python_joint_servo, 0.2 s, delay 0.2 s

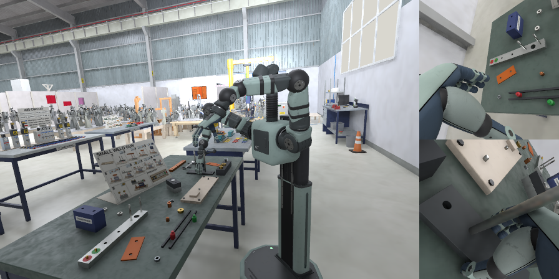R joints 130 27 -48 115 -61 -13 -87, 360 -369 13, 0 1 -100, 63 78 1, 59, tips 13 4 104, 18 77 106, 3 75 105, -10 76 102. L joints 166 20 30 99 42 -30 -18, 522 193 340, 0 0 -100, -100 0 0, 81, tips 13 10 103, 18 -89 104, 3 -89 105, -11 -90 102. Torso joints 720. Base. Camera 822 1005 518, -35 -92 -19, -93 37 -6
right.servo_j([2.264, 0.472, -0.839, 2.007, -1.066, -0.232, -1.527])
right.gripper.move(0.059)
right.move_thumb(0.013, 0.004, 0.104)
right.move_index(0.018, 0.077, 0.106)
right.move_middle(0.003, 0.075, 0.105)
right.move_ring(-0.010, 0.076, 0.102)
left.servo_j([2.903, 0.355, 0.523, 1.728, 0.728, -0.521, -0.317])
left.gripper.move(0.081)
left.move_thumb(0.013, 0.010, 0.103)
left.move_index(0.018, -0.089, 0.104)
left.move_middle(0.003, -0.089, 0.105)
left.move_ring(-0.011, -0.090, 0.102)
torso.move(0.720)
base.move(0.000, 0.000, 0.000)

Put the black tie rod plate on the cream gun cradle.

right.gripper.move(0.035)
right.move_thumb(0.015, 0.045, 0.094)
right.move_index(0.017, 0.052, 0.103)
right.move_middle(0.003, 0.061, 0.103)
right.move_ring(-0.010, 0.068, 0.102)
